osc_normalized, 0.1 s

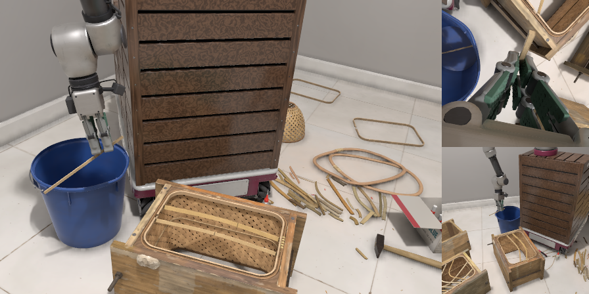R 549 -346 431, 16 15 -98, 98 -10 15, 5. Camera 1396 -348 945, -80 29 -52, 30 95 8

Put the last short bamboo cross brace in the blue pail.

[-0.130, -0.064, 0.019, 0.055, 0.005, -0.153, 1.00]
